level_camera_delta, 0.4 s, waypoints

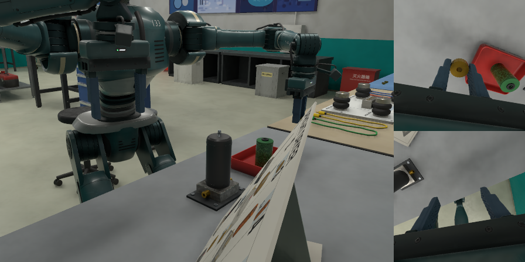R -142 147 577, -1 100 0, -81 -1 -59, 74. L 302 257 921, 0 100 -1, -57 -1 -82, 31. Base. Camera 381, 0 31 95, 100 -1 0

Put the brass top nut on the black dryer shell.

R500500500 L430437433500444500495 B500500500
